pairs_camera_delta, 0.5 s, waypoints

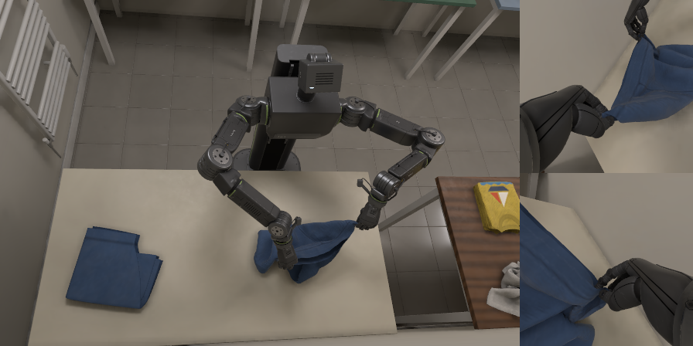R 99 317 1287, -12 41 91, 43 84 -32, 0, tips 14 41 101, 25 46 105, 4 47 105, -11 42 102, -23 44 92. L 371 184 1324, -12 40 91, 31 -86 42, 0, tips 16 -41 101, 14 -53 106, 4 -42 103, -10 -42 102, -23 -44 92. Base. Camera 1445, 12 -40 -91

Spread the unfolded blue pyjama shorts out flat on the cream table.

R: position x=-41 y=-95 z=-41 rotation rx=+0.3 ry=+0.4 rz=+1.1 thumb thumb_x=+2 thumb_y=+21 thumb_z=-13 index index_x=-9 index_y=-15 index_z=-7 middle middle_x=+0 middle_y=-8 middle_z=-3 ring ring_x=+0 ring_y=+1 ring_z=+1 little little_x=+0 little_y=+0 little_z=+0 | L: position x=-11 y=-29 z=-27 rotation rx=+0.8 ry=-2.6 rz=-5.4 thumb thumb_x=+1 thumb_y=-20 thumb_z=-12 index index_x=+3 index_y=+22 index_z=-9 middle middle_x=+0 middle_y=+5 middle_z=-3 ring ring_x=+0 ring_y=-1 ring_z=+0 little little_x=+0 little_y=-1 little_z=+0 | base forward=+0 left=+0 turn_left=+0.0
